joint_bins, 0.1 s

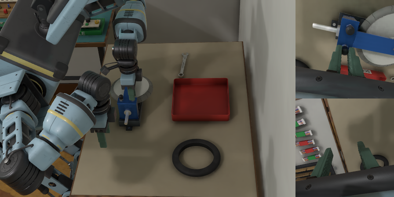R joints 140 75 -80 129 -67 109 -123, 357 -340 236, -1 0 -100, 0 100 0, 52. L joints 142 8 -101 106 -73 77 -86, 397 -33 137, 0 0 -100, 0 100 0, 14. Torso joints 341. Base. Camera 679 -1379 1322, -12 74 -66, 99 9 -9

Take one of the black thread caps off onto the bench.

128 128 128 128 128 128 128 121 130 132 130 128 130 131 125 0 128 128 128 128
